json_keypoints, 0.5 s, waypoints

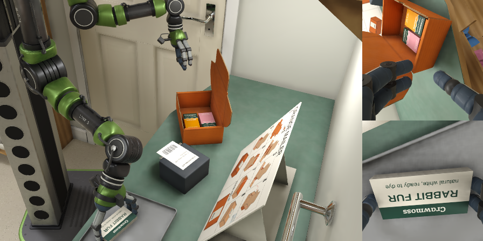R 282 -495 20, 6 -4 -100, 64 77 1, 108, tips 0 -63 145, 12 63 147, -12 63 147. L 487 167 146, 29 -71 -64, -24 60 -76, 25, tips 0 22 145, 12 -20 146, -12 -20 146. Base. Camera 437 -1145 908, 2 78 -62, 100 -1 2
{"right": {"points": [275.3, -490.8, 139.6, 241.2, -544.5, 19.3, 323.1, -445.6, 20.5], "thumb": [0.0, -62.9, 145.3], "index": [11.5, 62.7, 146.5], "middle": [-11.5, 62.7, 146.9]}, "left": {"points": [452.9, 252.2, 223.1, 482.0, 180.8, 128.4, 492.8, 153.7, 163.0], "thumb": [0.0, 22.0, 145.4], "index": [11.5, -20.2, 146.2], "middle": [-11.5, -20.5, 146.2]}, "base": [0.0, 0.0, 0.000]}

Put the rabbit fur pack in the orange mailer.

{"right": {"points": [275.4, -491.2, 138.5, 246.9, -538.1, 18.3, 317.5, -452.8, 19.3], "thumb": [0.0, -49.4, 147.0], "index": [11.5, 52.5, 148.2], "middle": [-11.5, 53.6, 148.3]}, "left": {"points": [452.8, 252.8, 223.2, 481.8, 181.5, 128.3, 492.7, 154.1, 163.1], "thumb": [0.0, 21.7, 145.3], "index": [11.5, -19.9, 146.1]}, "base": [0.0, -0.1, 0.000]}
